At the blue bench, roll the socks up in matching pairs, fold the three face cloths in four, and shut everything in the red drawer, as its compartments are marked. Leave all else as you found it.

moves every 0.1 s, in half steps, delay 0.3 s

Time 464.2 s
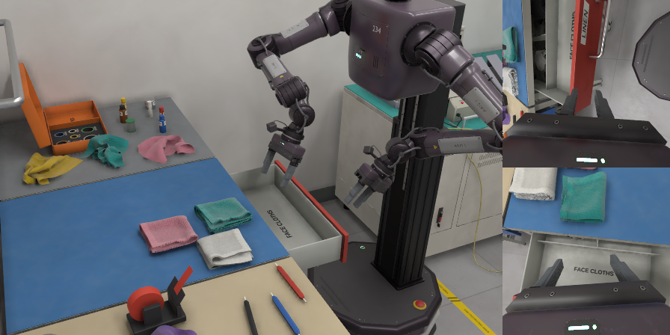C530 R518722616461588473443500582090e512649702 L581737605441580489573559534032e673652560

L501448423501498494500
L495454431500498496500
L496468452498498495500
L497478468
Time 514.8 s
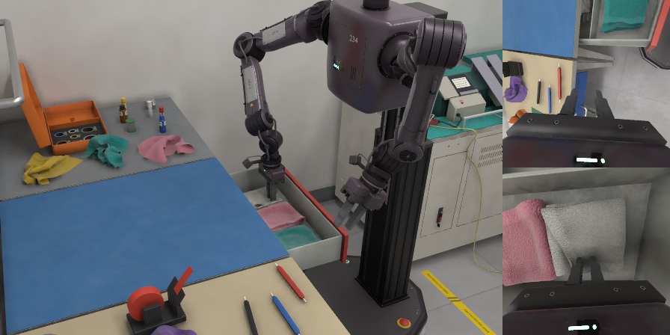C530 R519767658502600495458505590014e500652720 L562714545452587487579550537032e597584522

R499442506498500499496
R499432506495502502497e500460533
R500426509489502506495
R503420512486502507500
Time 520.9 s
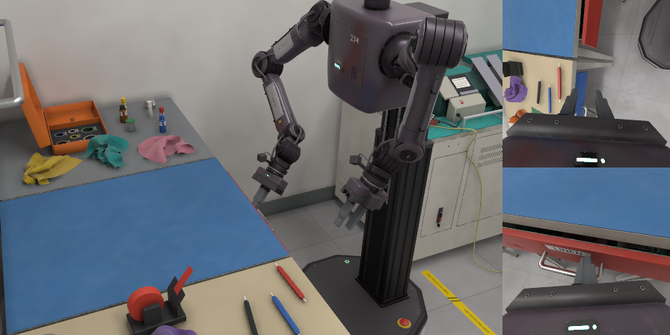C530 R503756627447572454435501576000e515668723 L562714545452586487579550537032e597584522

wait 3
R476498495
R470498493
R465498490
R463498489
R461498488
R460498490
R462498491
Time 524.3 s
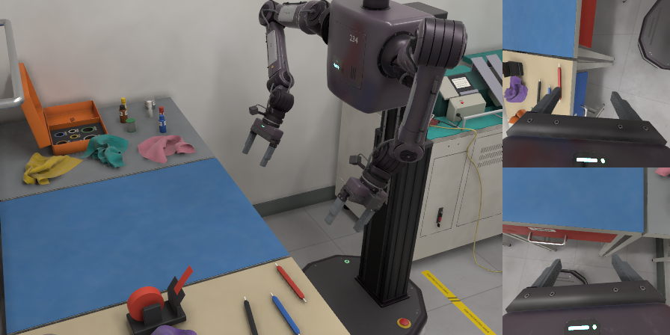C530 R502726665459587472444500583104e525625756 L562714545452586487579550537103e597584522

hold
hold
hold
hold
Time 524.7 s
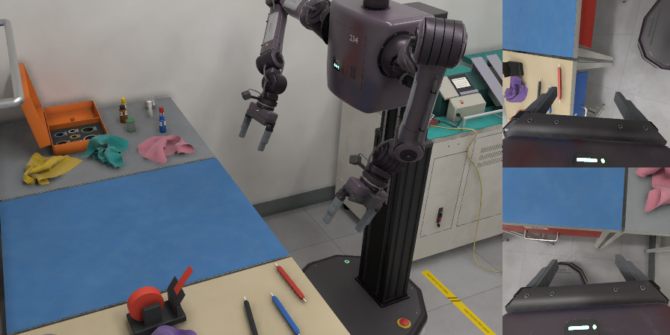C530 R501719672465591477445500584110e529619758 L562714546451586487579550537110e597584522

hold
hold
L502500501
R501498498
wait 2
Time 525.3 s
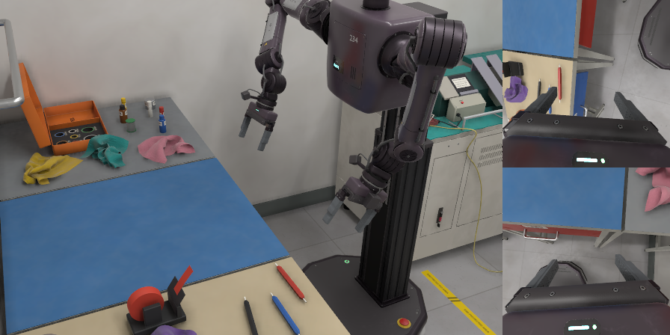C530 R501719672465591477445500584110e528619757 L562714546451586487579550537110e597584522

hold
hold
hold
hold
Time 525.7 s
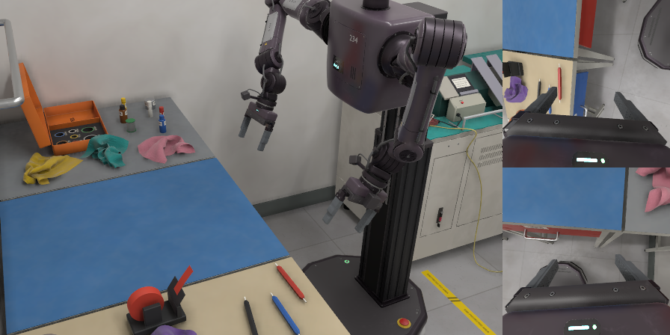C530 R500719672465591477445500584110e528620757 L562714546451586487579550537110e597584522

hold
hold
hold
hold
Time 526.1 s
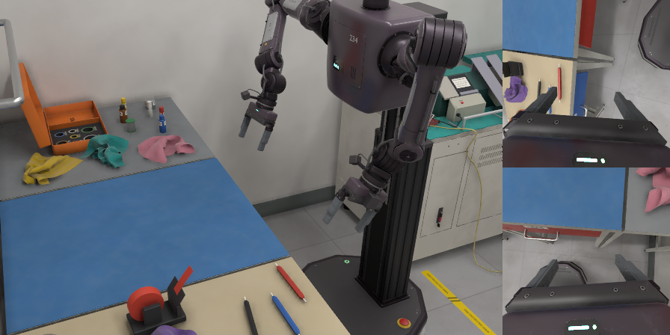C530 R501719672465591477445500584110e528619757 L562714546452586487579550537110e597584522

hold
hold
hold
hold
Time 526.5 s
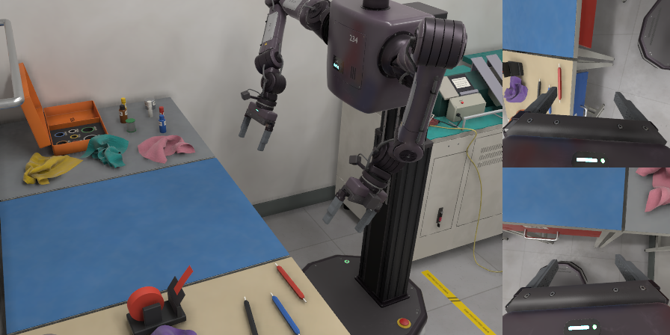C530 R500719672465591477445500584110e528619757 L562714546452586487579550537110e597584522

done
